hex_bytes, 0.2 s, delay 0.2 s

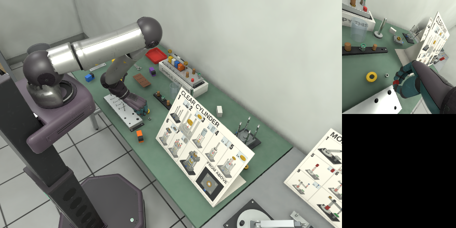R -152 934 831, 4 100 0, 97 -4 -24, 7, tips 15 34 124, 25 57 125, 7 55 126, -10 43 56, -22 41 51. Base. Camera 1009, 0 75 66, 100 0 0

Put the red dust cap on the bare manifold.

7C97BD85880180A820FFF7FA7E380A7FF810804800800800800800800800800800800800800
